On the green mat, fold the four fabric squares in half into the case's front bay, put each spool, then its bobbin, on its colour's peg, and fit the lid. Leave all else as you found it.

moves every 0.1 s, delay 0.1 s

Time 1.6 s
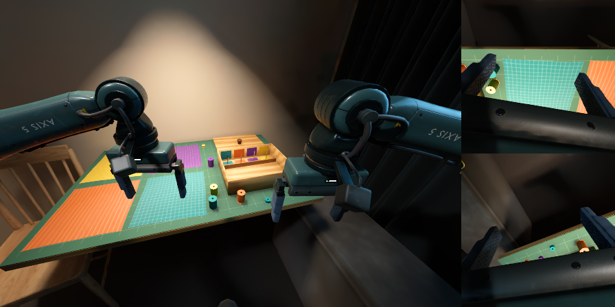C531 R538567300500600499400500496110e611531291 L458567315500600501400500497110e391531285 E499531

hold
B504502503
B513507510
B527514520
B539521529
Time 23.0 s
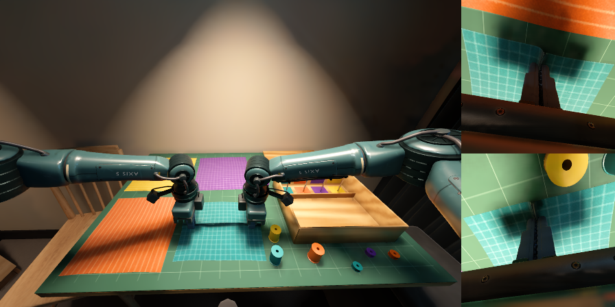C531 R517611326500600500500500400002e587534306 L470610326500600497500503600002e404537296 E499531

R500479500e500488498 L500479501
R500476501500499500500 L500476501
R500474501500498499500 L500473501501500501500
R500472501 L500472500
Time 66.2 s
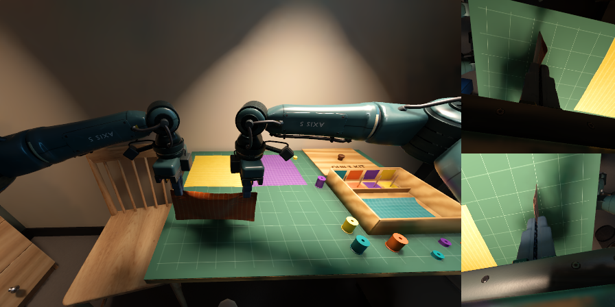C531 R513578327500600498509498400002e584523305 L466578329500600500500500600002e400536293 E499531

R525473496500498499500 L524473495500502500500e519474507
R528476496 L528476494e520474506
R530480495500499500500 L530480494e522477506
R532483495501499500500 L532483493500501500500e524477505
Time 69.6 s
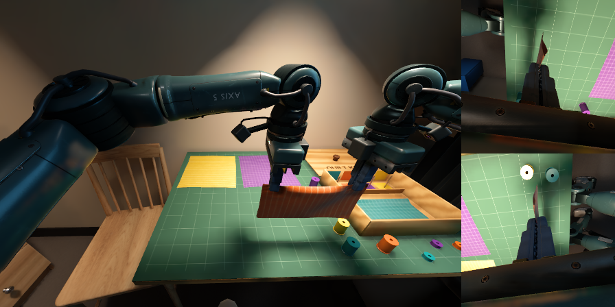C531 R573563318500600500516499401002e626529270 L526563317500600500508500600002e452516303 E499531

B503472500
B503469500
B503467501
B503465501
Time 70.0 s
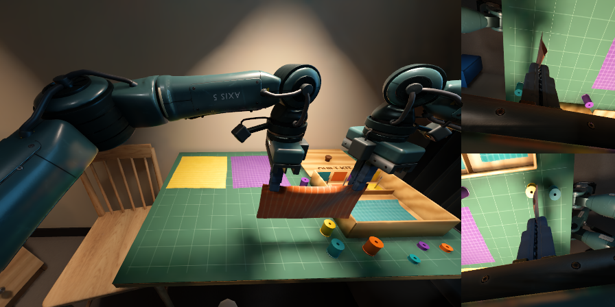C531 R573563318500600499516499401002e627529270 L526563317500600500508500600002e453516303 E499531

B503463501
B503462501
B504461501
B504460500
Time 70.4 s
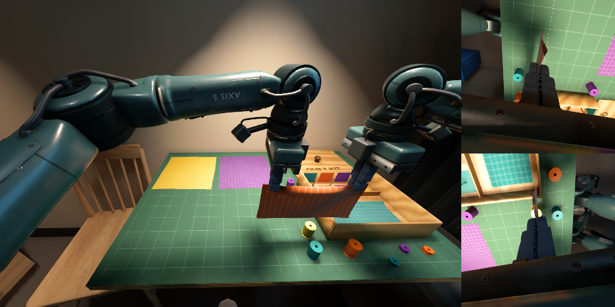C531 R573563318500600500516499401002e625529269 L526563317500600500508500600002e451516303 E499531

R500500500 B504459500
B504459501
B504459501
B504460501
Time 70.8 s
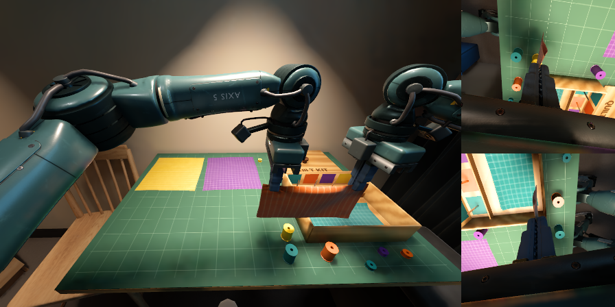C531 R573563318500600500516499401002e627529270 L526563317500600500508500600002e453516303 E499531

B503460500
B503462501
B503463501
B504465501
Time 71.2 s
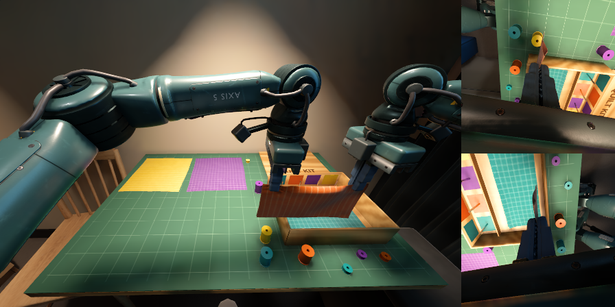C531 R573563318500600500516500401002e625529269 L526563317500600500508500600002e451516303 E499531

B503466500
B503469500
R500500500501500500500 B502472500
B502475501
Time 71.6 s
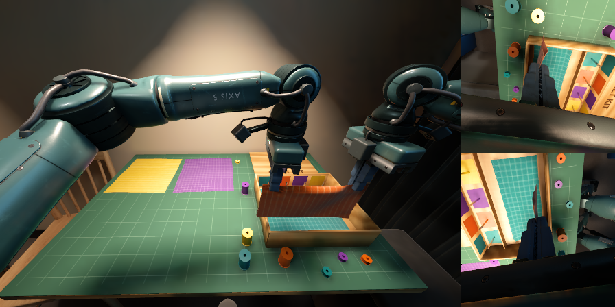C531 R573563318500600500516500401002e625529270 L526563317500600500508500600002e451516303 E499531

R499500500 B502477501
B502480500
B502484500
B501488500
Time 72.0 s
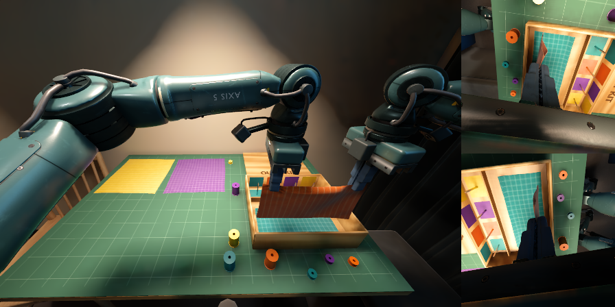C531 R573563318500600500516500401002e627529269 L526563317500600500508500600002e452516303 E499531

B501491500
B501494500
hold
R500500500
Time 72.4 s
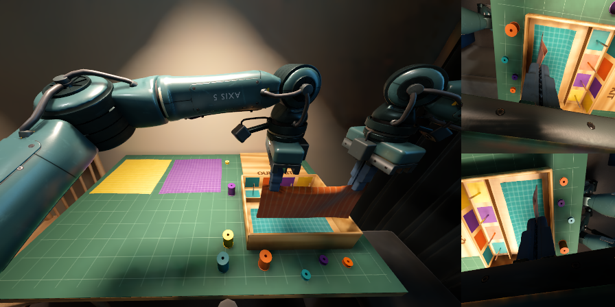C531 R573563318500600500516500401002e627529269 L526563317500600500508500600002e452516303 E499531

hold
hold
hold
hold
hold
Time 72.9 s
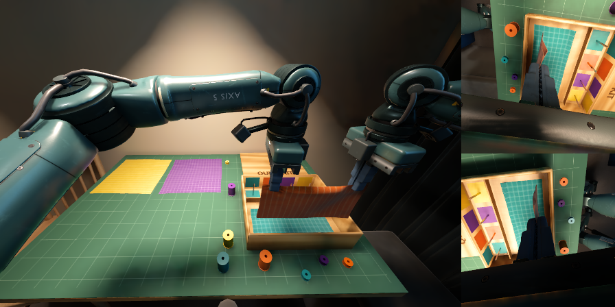C531 R573563318500600500516500401002e627529269 L526563317500600500508500600002e453516303 E499531

R499504499 L500504499
R499508499 L500508499
R499514497 L500514497
R499518495 L500519495
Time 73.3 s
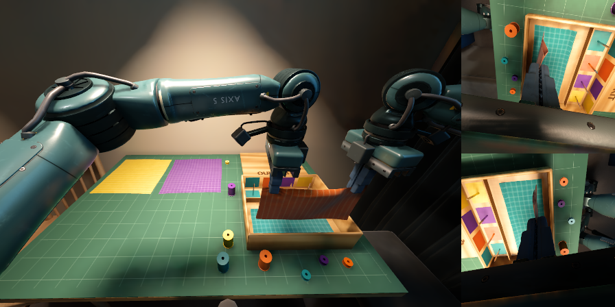C531 R573566317500600500516500401002e628530269 L526566316500600500508500600002e452517303 E499531

R499523493 L500524492500501500500
R500525492 L500526491
R500525493 L500525492500501500500
R500522495 L500523495500501500500e499506502
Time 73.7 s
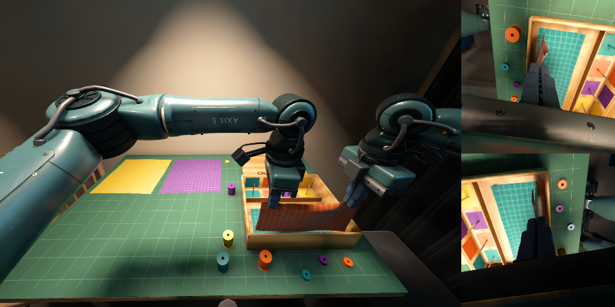C531 R573576314500600500516500401002e629534266 L526576313500600500509500600002e451521305 E499531

R500519498499501500500 L500519498e500503501
R500515501 L500515500499500500500e500501500
R499513503499501500500 L500512502499499500500
R499511504499501500500 L500510504499498500500
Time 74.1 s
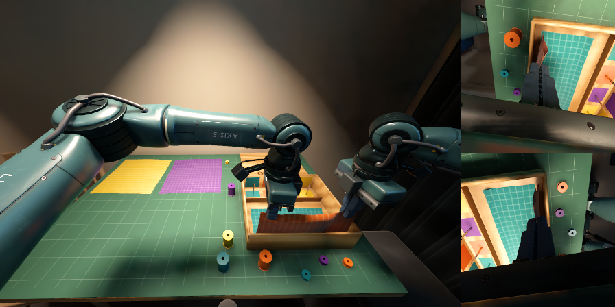C531 R573582314500600499515499401002e630535266 L526582313500600499509501600002e452522305 E499531

R500509506498502500500 L500510506498498500500
R500508508497502500500 L500509508497498500500
R500508509497502500500 L500508510497498500500
R500509511497503500500 L499508511497498500500
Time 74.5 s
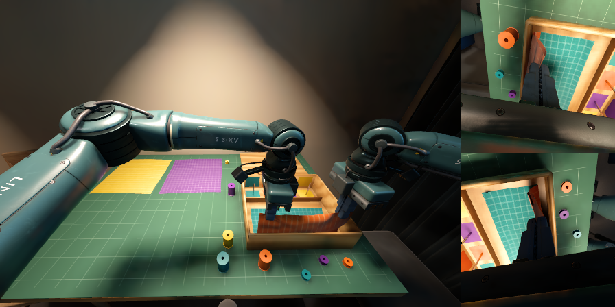C531 R572587317500600495512495401002e628536270 L526586316500600496505504600002e452526306 E499531

R500509512496503500500 L500509512496498500500
R500510512496503500500 L500510512496497500500
R500511512496502500500 L500512513495497500500
R500512513495502499500 L499512513495497500500
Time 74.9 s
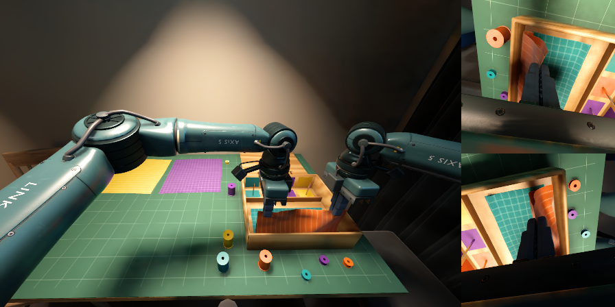C531 R572591322500599490508490401002e626537275 L526590321500599490502510599002e454530307 E499531

R499512515495502499500 L500512514495498500500
R499513515495502499500e489498516 L500513515495498500500
R500515516495502500500e488500517 L500515516495499500500
R500517517494501500500 L499517518495499500500
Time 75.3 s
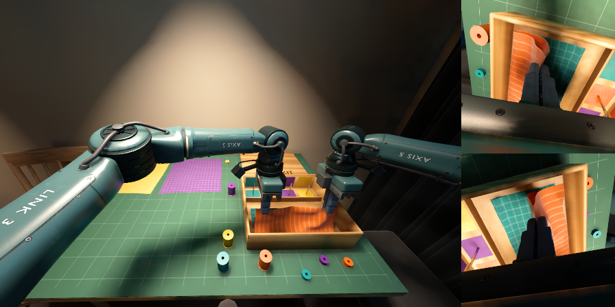C531 R572595328501599483505483402002e622537280 L526595326501598483499517598002e456534307 E499531

R500519519494501500500 L500519519495499501500
R500520519495501500500 L500520519495499501500
R500518517496501500500 L500518517495499500500
R500516515496500499500 L500516515496499500500
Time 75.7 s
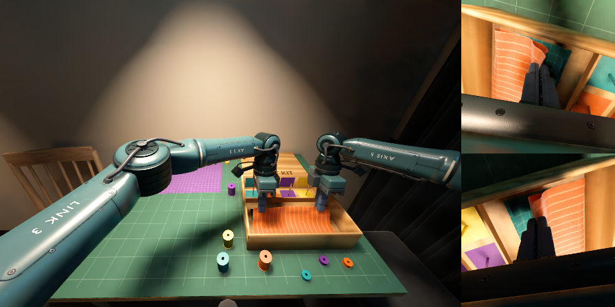C531 R572604336500597474503474403002e614541289 L526604335501597474498526597002e464543306 E499531

R500513512497500499500 L500513513497500500500
R500510509497500500500 L500510510498500500500
R500507507 L500508508498500500500
R500506506498500500500 L500506506498500500500
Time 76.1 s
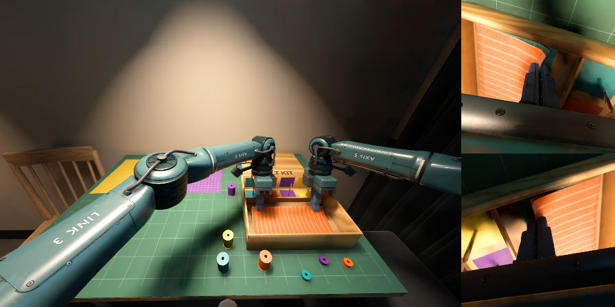C531 R572609340501595470503470405002e610543294 L526609340501595470497530595002e472548304 E499531

R500504504 L500503503
hold
hold
hold
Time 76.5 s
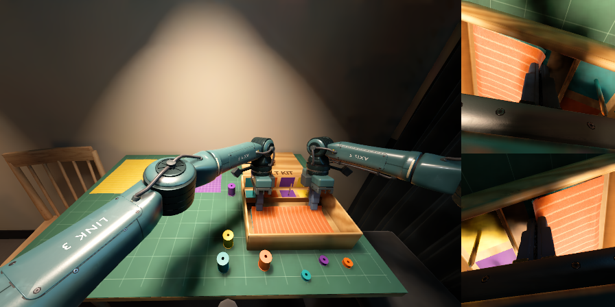C531 R572610341501595469503469405002e608543295 L526609340501595469497531595002e474549303 E499531

R500500500501500500518 L500500501500500500518
R500500501 L500500501501500500500
R500499502502500500500 L500500502503500500500
R500498504504500500500 L500499504504500500500
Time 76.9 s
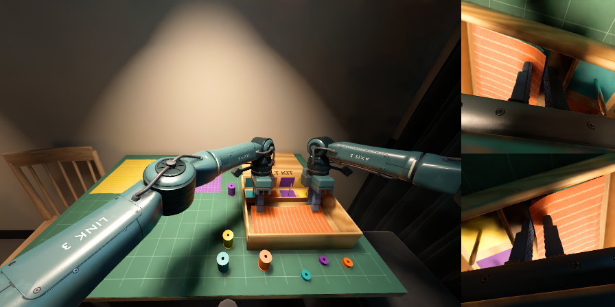C531 R572610342501595470503470405020e609543294 L526609341501596470497530595020e474549303 E499531

R500497504506500500500 L500497504505500500500
R500497505506500500500 L500496504506500500500
R500495504506500500500 L499494505506500500500
R500493504506500500500 L500493504506500500500
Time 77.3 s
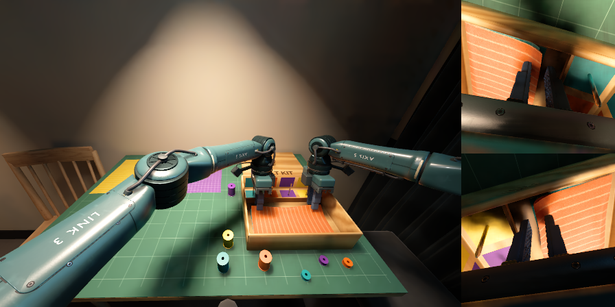C531 R572608344501598479503479402020e611542293 L526608343501598479497521598020e469546305 E499531

R500491503506500500500 L500491503506500500500
R500488502506500500504 L500489502506500500504
R500485501506500500500 L499485501506500500500
R500482500507500500510 L500482500507500500507
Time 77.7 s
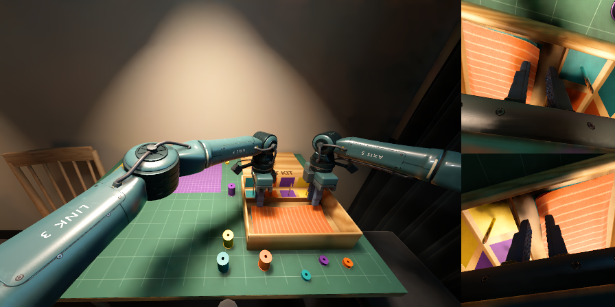C531 R571604344501599486503486401024e613541291 L526604344500599486497514599024e466542305 E499531

R500479499507500501500 L500479499507500500500
R500478498506500501504 L500479498506500500504
R500479498504500500500 L500479498504500500500
R500481497503500500504 L501480497503500500504
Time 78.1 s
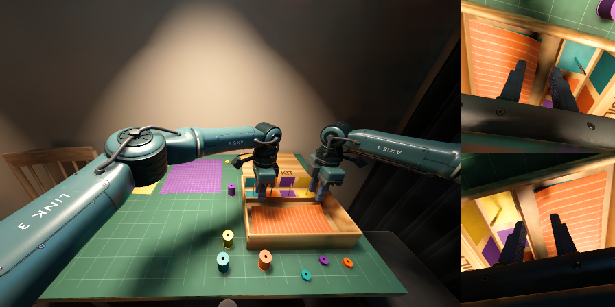C531 R571596344500600495503495400035e616538287 L525596343500600496497504600034e462535306 E499531

R500482497502500500500 L501481496
R501482496502500500503 L500482496502500500503
R500482495 L499483496
R500483495501500500503 L500483495501500500503
